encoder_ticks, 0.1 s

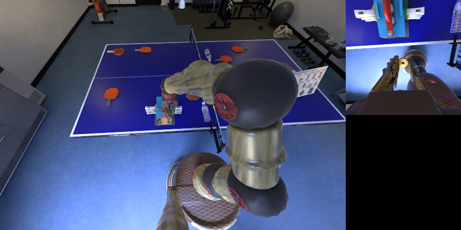R joints -24 -4 34 106 0 43 24, 445 190 340, 0 0 -100, -1 -100 0, 25. Torso joints 324. Base. Head -3 60. Camera 43 193 1037, 49 -3 -87, -5 -100 0
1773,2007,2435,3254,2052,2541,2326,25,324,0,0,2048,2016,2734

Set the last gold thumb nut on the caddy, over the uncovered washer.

1773,2005,2435,3255,2052,2540,2326,0,324,2,7,2046,2015,2734
